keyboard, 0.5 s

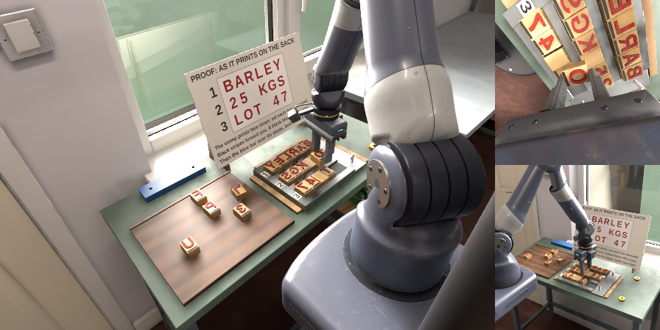R 160 541 700, -1 100 1, -49 -1 87, 39. Base. Camera 621, -5 63 78, 100 8 0

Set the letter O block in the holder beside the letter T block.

> d37 f9 w1 q8 x10
